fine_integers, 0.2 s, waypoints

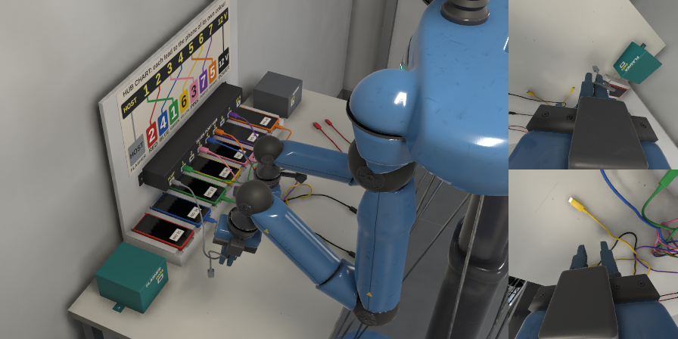R 416 -71 856, 0 0 -100, 67 -74 0, 28. L 386 206 984, 30 0 -95, 89 35 28, 7. Base. Camera -89 1055 2106, 32 -68 -66, -90 -44 1
41648,-7127,85623,29303,11306,48,2759,38629,20562,98445,16432,23649,2462,666,0,0,0

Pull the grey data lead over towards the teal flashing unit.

42933,-4828,85438,27636,14936,48,2759,37836,19263,96671,16780,24141,1878,621,1,1,-1
